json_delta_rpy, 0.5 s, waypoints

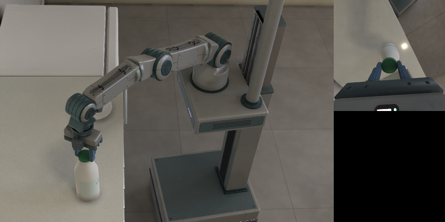R 611 431 217, 0 -1 -100, -82 57 0, 43. Camera 640 1512 1545, -18 -67 -72, -98 20 6

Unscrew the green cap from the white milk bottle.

{"arm": {"position": {"x": 1.5, "y": 1.7, "z": -22.1}, "rotation": {"roll": -0.9, "pitch": 1.5, "yaw": 0.0}, "grip": 0.30}}
